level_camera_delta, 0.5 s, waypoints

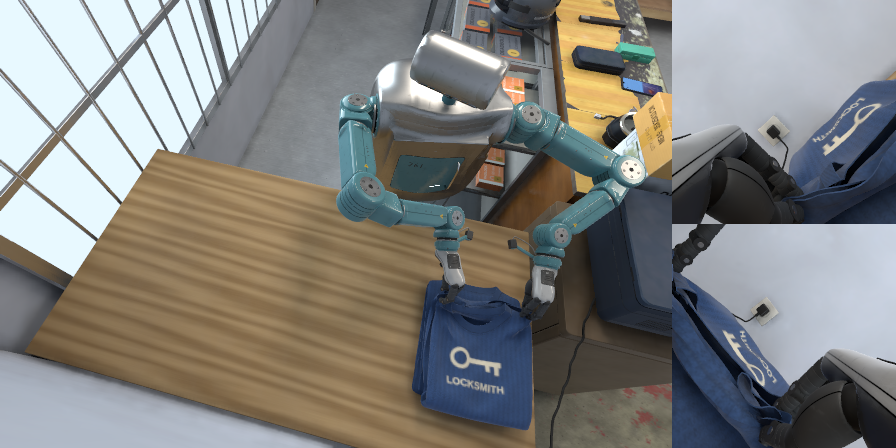R 340 939 297, -11 88 -46, 10 -45 -89, 0, tips 18 35 124, 21 50 126, 7 49 125. L 557 933 255, -12 88 -46, 18 48 86, 0, tips 13 -35 124, 22 -48 125, 5 -49 126. Base. Camera 1045, 4 87 49, 100 -4 0

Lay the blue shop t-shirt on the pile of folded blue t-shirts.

R505526520501500500500t502540479i496471484m498490493 L505528521501500499501t508461479i495527484m501516490 B500500500
